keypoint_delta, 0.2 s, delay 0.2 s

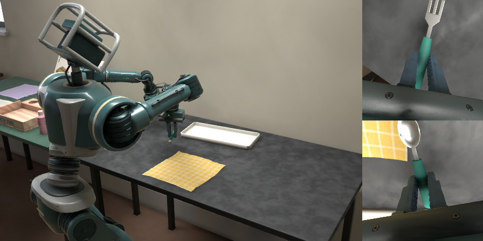R -65 761 1692, 0 100 1, -97 0 24, 17. L -145 765 1987, 23 97 12, -20 17 -97, 16. Base. Camera 1620, -1 38 93, 100 3 0

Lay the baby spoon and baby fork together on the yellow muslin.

R544503433494499522507500478 L494502392492499482501505470 B500500500
